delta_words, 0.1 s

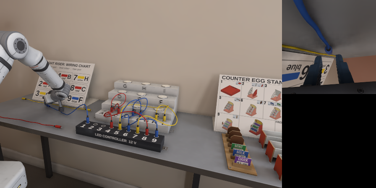R -566 397 1070, -67 53 53, -62 0 -78, 24. Base. Camera 427, 1 29 96, 100 -3 0

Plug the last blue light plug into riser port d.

R left 1 down 13 away 2 tipaway 0 B500500500
